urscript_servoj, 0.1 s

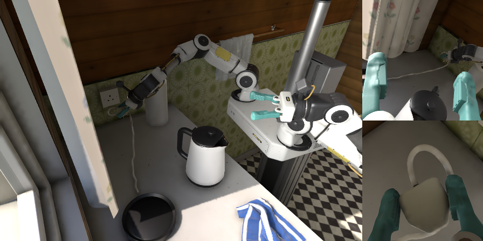R joints 40 57 63 84 80 -49 68, 670 -226 164, 67 -25 -69, -26 -96 9, 48. L joints 113 105 137 137 121 -46 4, 354 252 410, 85 -52 -7, -51 -85 11, 72. Torso joints 697. Camera 723 674 747, -28 -75 -60, -94 35 0
servoj([0.6911, 1.0029, 1.1035, 1.4611, 1.3984, -0.8522, 1.1901]) # right
rq_move(85) # right
servoj([1.9647, 1.8252, 2.3968, 2.3997, 2.1106, -0.7987, 0.0768]) # left
rq_move(0) # left
set_torso([0.697])

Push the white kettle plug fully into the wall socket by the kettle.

servoj([0.7772, 1.0168, 1.1591, 1.4755, 1.4840, -0.7477, 0.9383]) # right
rq_move(119) # right
servoj([1.9653, 1.8245, 2.3970, 2.4003, 2.1102, -0.7983, 0.0780]) # left
